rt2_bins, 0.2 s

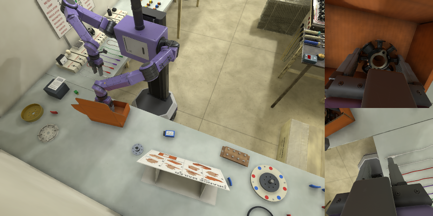R 379 -175 151, 21 0 -98, 0 -100 0, 43. L 555 -13 24, 20 5 -98, 23 -97 0, 86. Base. Camera 930 672 1105, -45 -27 -85, -47 88 -3

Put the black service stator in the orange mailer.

0 128 128 128 128 128 128 140 127 128 127 128 128 128 0 128 128 128
